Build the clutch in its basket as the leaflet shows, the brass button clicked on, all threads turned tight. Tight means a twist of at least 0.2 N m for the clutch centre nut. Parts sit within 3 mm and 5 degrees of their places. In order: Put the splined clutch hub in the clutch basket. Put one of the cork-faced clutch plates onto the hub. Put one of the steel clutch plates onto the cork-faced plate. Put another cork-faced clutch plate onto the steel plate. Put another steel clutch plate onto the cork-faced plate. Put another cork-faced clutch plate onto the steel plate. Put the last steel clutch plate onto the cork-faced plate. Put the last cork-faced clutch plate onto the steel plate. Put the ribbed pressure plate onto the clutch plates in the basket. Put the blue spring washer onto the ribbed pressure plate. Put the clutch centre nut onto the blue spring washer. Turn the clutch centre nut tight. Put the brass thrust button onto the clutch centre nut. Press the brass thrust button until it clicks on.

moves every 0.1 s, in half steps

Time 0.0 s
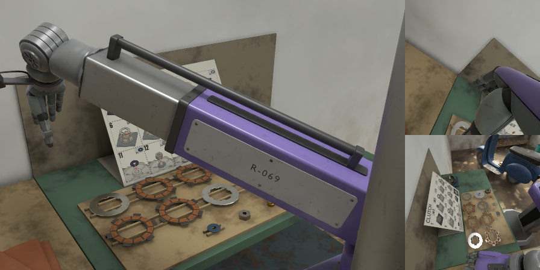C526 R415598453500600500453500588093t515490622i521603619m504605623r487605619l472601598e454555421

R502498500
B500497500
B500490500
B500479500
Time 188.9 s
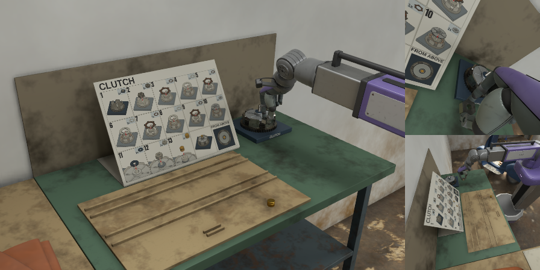C526 R550634557500600499476501597006t516527622i517562622m507532570r492528565l483531557e577586512

R509498616502476502500
R503500616502478502500
R499502611502480500500
R498504601500484500500
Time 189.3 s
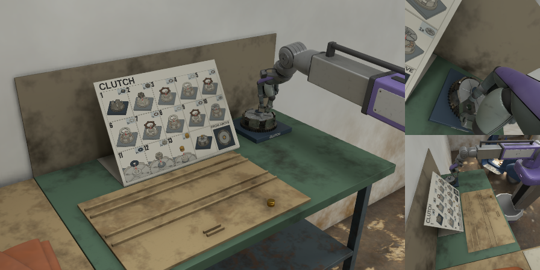C526 R551634579500600499462501592006t516527622i517562622m507532570r492528565l483531557e580586534

R497504589500486502500
R497504575502490502500
R498502559502492502500
R500500542500494500500
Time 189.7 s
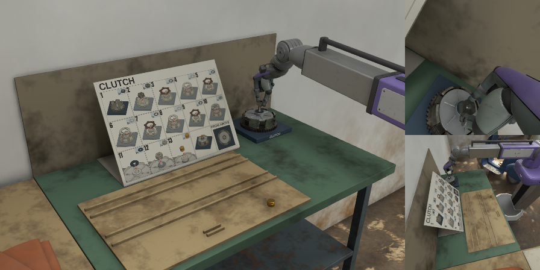C526 R550636595499600499455500589006t516527622i517562622m507532570r492528565l483531557e579587550

R502498524
R501498508
hold
R502498498502500502500
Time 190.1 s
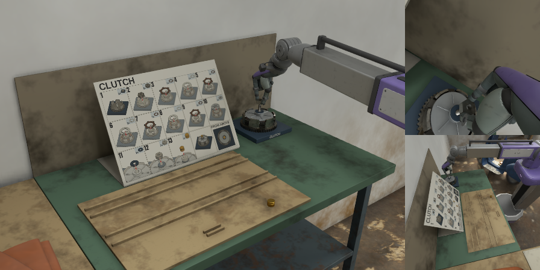C526 R550636598499600499453501588006t516527622i517562622m507532570r492528565l483531557e579587554

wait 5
R502496498
hold
hold
hold
R502500498
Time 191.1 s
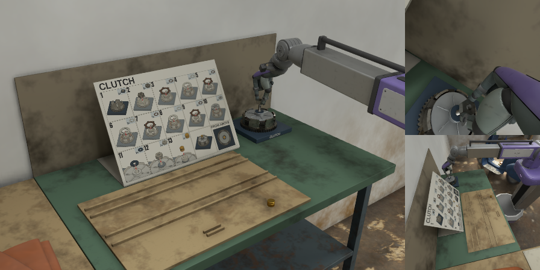C526 R550636598499600500453500588006t516527622i517562622m507532570r492528565l483531557e580587553

R502502498
R502504498
R502504500
R502506498t507535484i506467486r499501498
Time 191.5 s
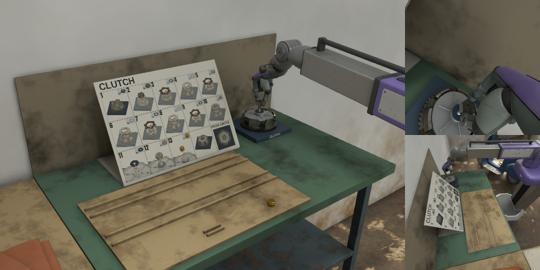C526 R550637598499600500453500588006t516527622i516562622m507532570r492528565l483531557e580588553

R502504498
R502502498
Rt503534485
hold
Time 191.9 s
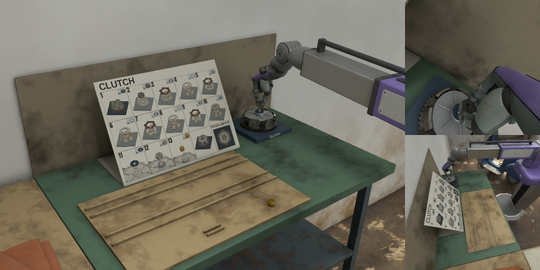C526 R550638598499600500453500588005t519528622i516563622m507532570r492529564l483531557e580589553

hold
R502504498
R502512498
R502518498t501533485
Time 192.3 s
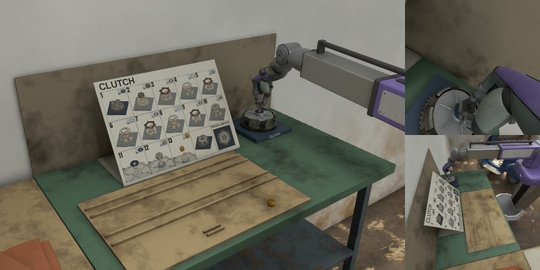C526 R550640598499600500453500588005t519528622i516563622m507532570r492529564l483531557e580590553

R502518498
hold
hold
Ri507465485
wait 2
Rt501517494i503481495r500500499l500500501
Rt500501500i500501500r500500499l500500499
Rt500499500r499500500l501500500
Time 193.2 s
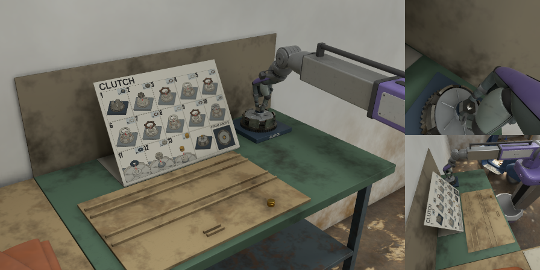C526 R550642598499600500453500588006t517527622i515564622m507532570r492529564l483531556e580592553

R502498498i500501500r499500500l501500500
Rt500500499r500501500
Rt500499500i500501500r501500500
R502498500t501496500i500504500m500500501l500500501
Rt499493500i499509500m500500503r500501506l500500506
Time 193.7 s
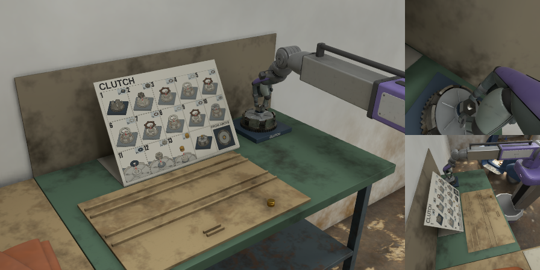C526 R550642598499600500453500588012t517523622i515568623m507533570r492529565l483531557e580592553

Rt499492500i500512500m500502511r499501507l500499507
Rt498491500i500512500m500501507r499501505l499501507
Rt498491500i500511500m499502510r499501503
Rt499493500m499502507r500501503l500501503
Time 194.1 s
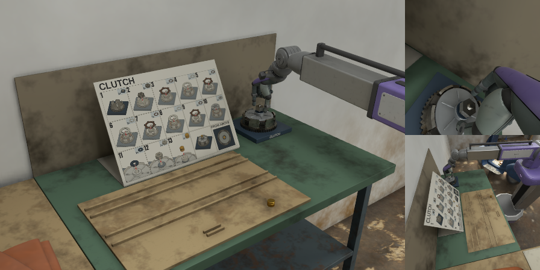C526 R550642598499600500453500588031t515513622i515582623m507534581r491530572l482531564e580592553

Rm499502507r500501503l500501503
Rm500501503r500501503
R503498494m500501502r500501503l500501502
R509498485r500500503l500501505
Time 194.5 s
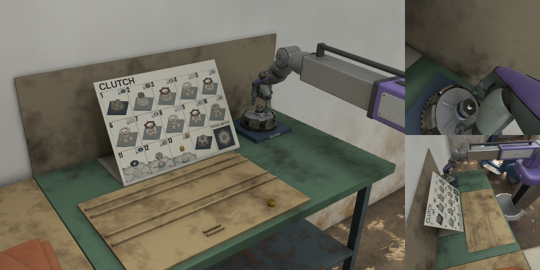C526 R550642597499600500453500588035t515510622i515585623m506536586r492531576l482532567e580592553

R512500479r500500502
R514500477500500498500
R514502477
R512500477
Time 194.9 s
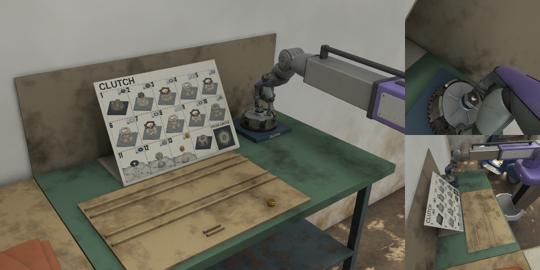C526 R553642593500600500453500588036t515510622i515586623m506536586r491531578l482532570e581592549

R516500482
R521498492
R526498495i500493501
R529498491i500490502
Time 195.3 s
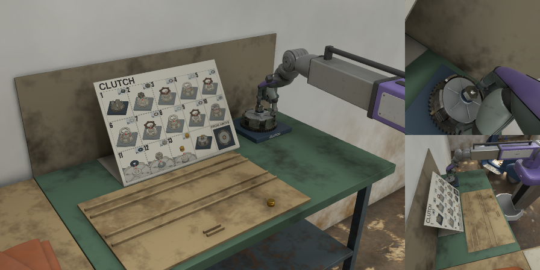C526 R556642592500600500453500588040t515510622i514593621m506536586r491531578l482532570e584592547

R526500481i500488502
R519500472i502486502
R507500465i503486502
R491500465i503488501
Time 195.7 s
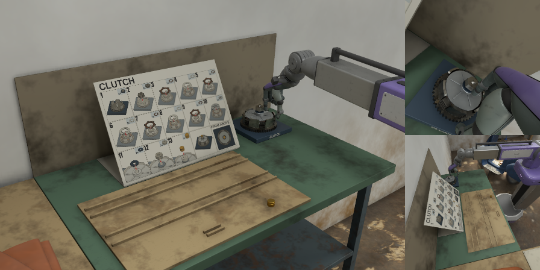C526 R559643587500600500454500589033t515510622i515580623m506536586r491531578l482532570e587593543

R479498474
R472498485i501502500
R472498499i500507500
R473498511i499508500
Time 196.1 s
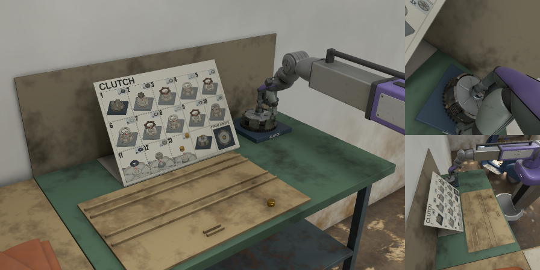C526 R553643585500600500453500588033t515510622i516579623m506536586r491531578l482532570e583593540

R480498522
R491498529i499508499
R507498531i498510499
R521498526i498509499
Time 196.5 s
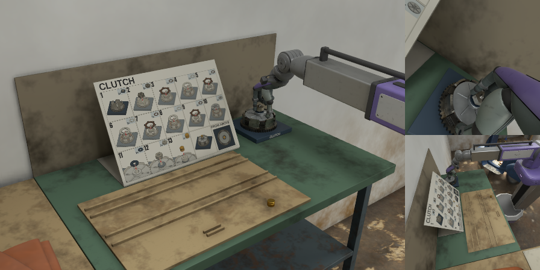C526 R551643589500600499452501588035t515510622i517584623m506536586r491531578l482532570e580593545

R528498519i497508499
R531498513
R532496503i496497500
R531498493i497493501
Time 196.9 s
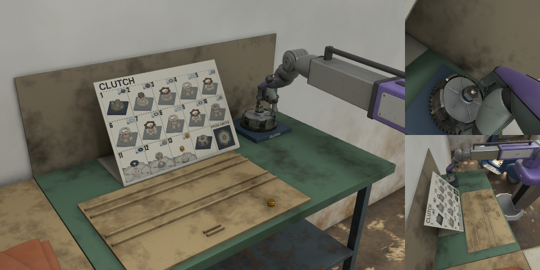C526 R556643592500600500453500588041t515510622i514594621m506536586r491531578l482532570e584593547

R527498483i498491501
R520498474i500489502
R507498467i502488502
R495498464i502487502
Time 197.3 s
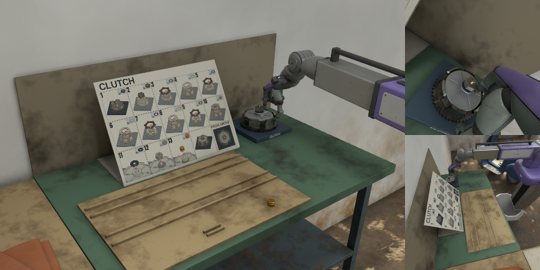C526 R559643588500600500454500589036t515510622i513586622m506536586r491531578l482532570e587593543

R479500470i503490501
R468500481i502496501
R468498497i501501500
R473498511i500505500
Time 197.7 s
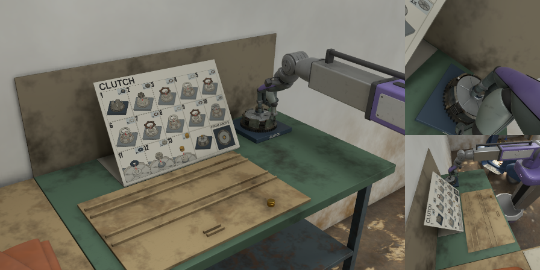C526 R553643585500600500453500588032t515510622i515579623m506536586r491531578l482532570e583593540

R482498522
R493498529i500508499
R507498529i499510499
R521498526i498510499
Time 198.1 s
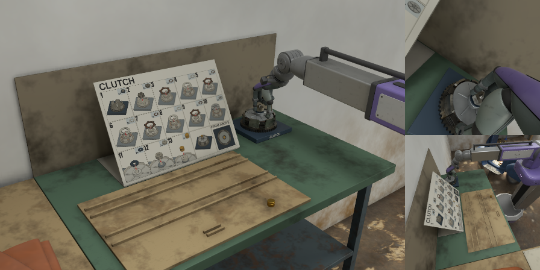C526 R551643589500600499452501588035t515510622i518583623m506536586r491531578l482532570e580593545

R528498519i497509499
R533498513
R532498503i497498500
R531498493i497494501
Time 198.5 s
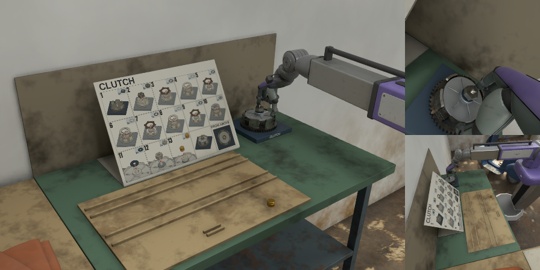C526 R556643592500600500453500588041t515510622i515594621m506536586r491531578l482532570e584593547

R527498483i498491501
R519498472i499490502
R507498467i501488502
R495498464i502488502
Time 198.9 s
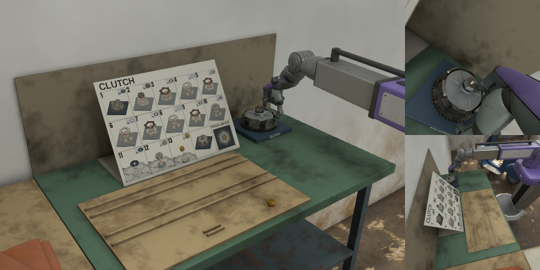C526 R559643588500600500454500589037t515510622i513587622m506536586r491531578l482532570e587593543

R479500470i503489502
R468500481
R468500497i502501500
R473498511i500505500
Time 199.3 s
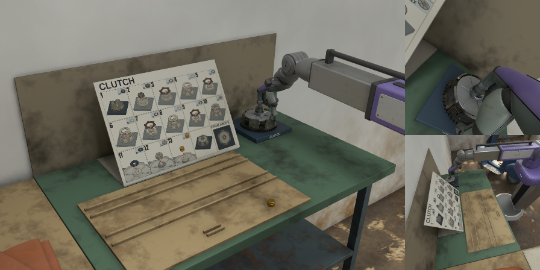C526 R553643585500600500453500588033t515510622i516579623m506536586r491531578l482532570e583593540

R482498522
R493496529i499508499
R507498529i499510499
R520498524i498510499
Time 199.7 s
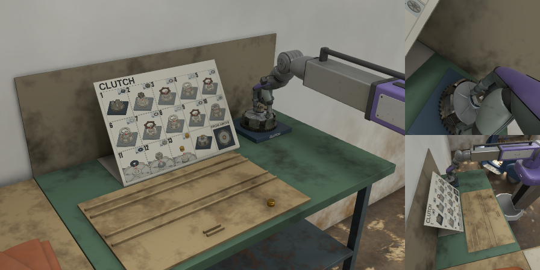C526 R551643589500600499452501588035t515510622i518583623m506536586r491531578l482532570e580593545

R528498517i497509499
R533496511
R532496503i497497500
R531498493i497494501
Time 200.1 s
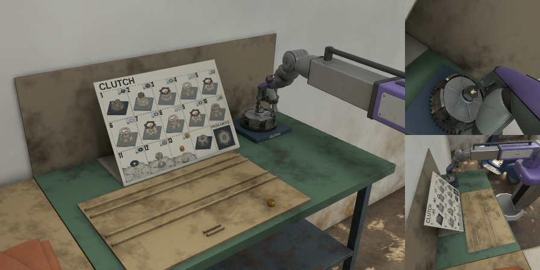C526 R556643592500600500453500588041t515510622i515595621m506536586r491531578l482532570e584593547

R527498483i498491501
R520500474i499489502
R509500467i501487502
R495500464i502487502
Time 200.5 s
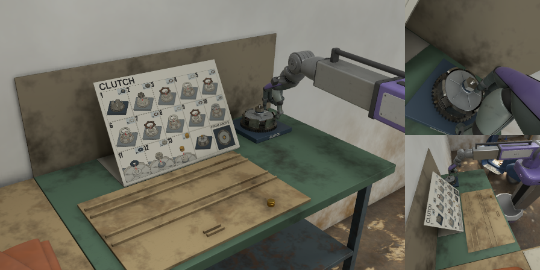C526 R559643588500600500454500589037t515510622i513588622m506536586r491531578l482532570e587593543

R479500468i503488502
R468498481i502494501
R468498497i502500500
R473498511i500504500
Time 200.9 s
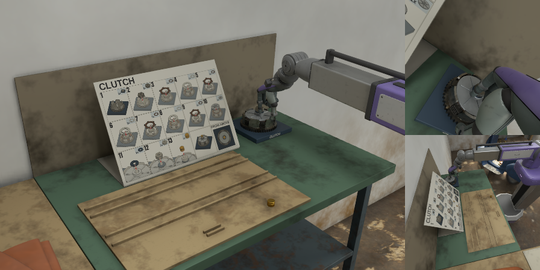C526 R553643585500600500453500588032t515510622i515579623m506536586r491531578l482532570e583593540

R482498522i500506500
R493498527i499508499
R507498529i499510499
R520498524i498510499
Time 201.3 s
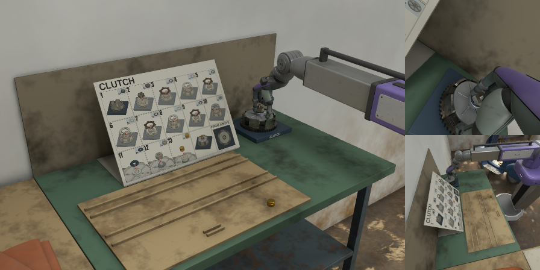C526 R551643589500600499452501588035t515510622i518583623m506536586r491531578l482532570e580593545

R524498518i497509499
Ri497504499
Ri497499500
Ri497496500
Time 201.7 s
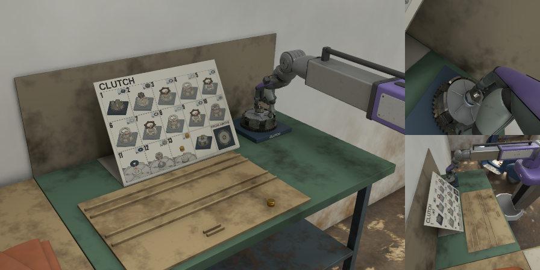C526 R553644591500600500453500588040t515510622i516593622m506536586r491531578l482532570e582593547

Ri497494501
Ri498492501
Ri499490501
Ri500489502
Ri500488502
Ri500487502
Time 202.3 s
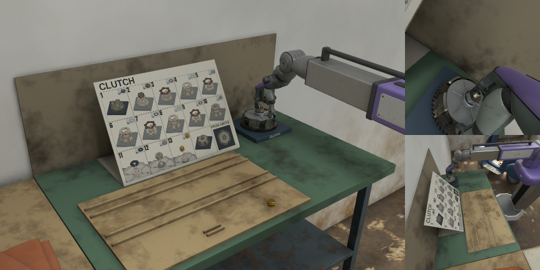C526 R553643592500600500453500588039t515510622i514591622m506536586r491531578l482532570e582593547

R508498497i500486502
R512498497i500485501
R520498498i501485501
R528500497i501484501
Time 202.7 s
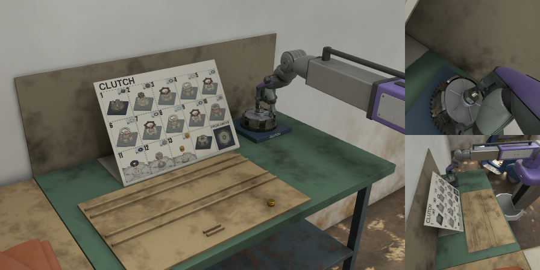C526 R554643592500600500453500588039t515510622i514591622m506536586r491531578l482532570e583593547

R531500491i501482502
R528500481i501481501
R519500470i502482501
R505500465i503486501
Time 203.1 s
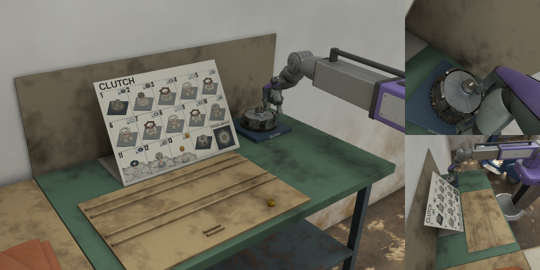C526 R559644589500600500453500588030t515510622i515574623m506536586r491531578l482532570e587594545

R493500467i502495500
R483498471i500508500
R473498474i500513500
R464496485i499512500
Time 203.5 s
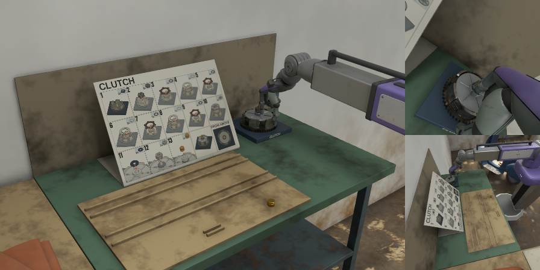C526 R554644584500600500453500588034t515510622i516581623m506536586r491531578l482532570e585594540

R462498504
R468498525
R482498540
R498498544
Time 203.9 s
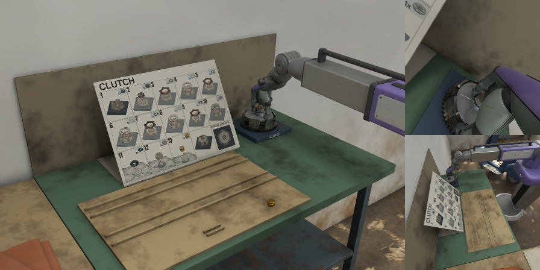C526 R549644589500600499453501588036t515510622i515585623m506536586r491531578l482532570e579594544

R516498543
R522498536502498500500
R513496529502494500500
R500496520500486500500
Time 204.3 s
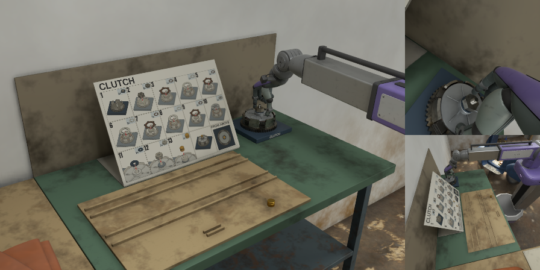C526 R551644596500600500451500587036t515510622i515585623m506536586r491531578l482532570e580594551

R497496508500476502500
R500496504500468502500
R502496500500464500500
R502498502500464500500
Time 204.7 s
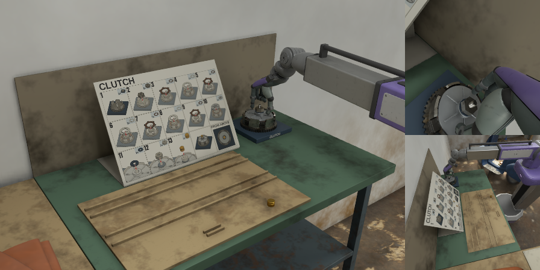C526 R550644597500600500433500575036t515510622i515585623m506536586r491531578l482532570e583593556

R500498500500464500500
R502498500500466502500
R502496500500464502500
R502498500500470500500
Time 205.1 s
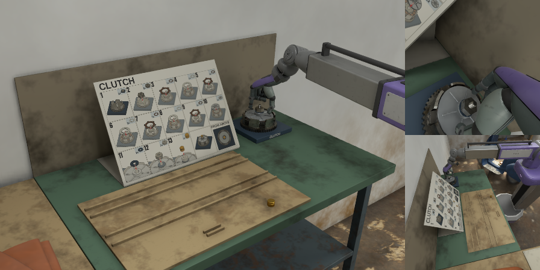C526 R550644597500600500418500557036t515510622i515585623m506536586r491531578l482532570e586594561

hold
hold
hold
hold
R502498500500524500500t500502500i500499500
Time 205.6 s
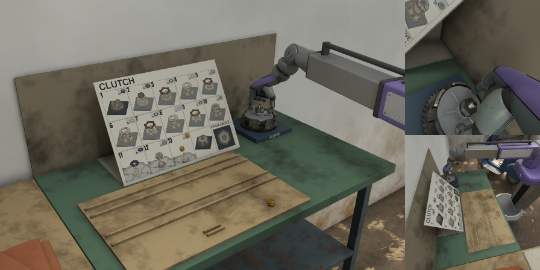C526 R550644597500600500416500554036t515510622i515585623m506536586r491531578l482532570e587594563

R502498500500546500500t500505500i500495500
R502496498500540502500t500508500i500492500
Rt500509500i500494500
R502496500500504500500i500494500
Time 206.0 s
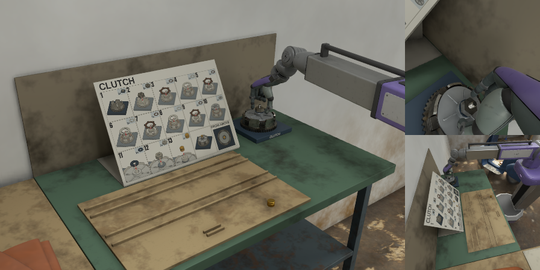C526 R550644597499600500429500571023t515518622i515577623m506536586r491531578l482532570e584594558

R502498500t500502499i500492500m500500499r500500499l501500499
Rt500494500i500499500m500500501l501500500
Rt500496500i499500500
Rt500501500i500499500m500500501l500500501
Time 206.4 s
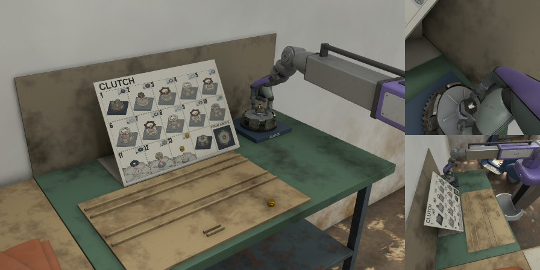C526 R550644597500600499429500571024t515516622i515574623m506536587r492531578l482532570e584594558

Rt500504500i500495500
Rt500505500i500494500
Rt500505500i500494500
Rt500504500i501494499
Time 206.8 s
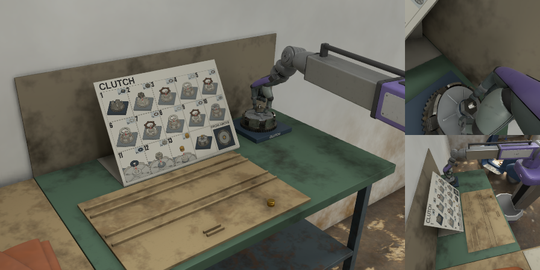C526 R550644597500600500429500571015t515522622i515567623m506536587r492531578l482532570e584594558

Rt500504500i501494499
Rt500504500i500501500
Rt500504500i500503500
Rt500505500
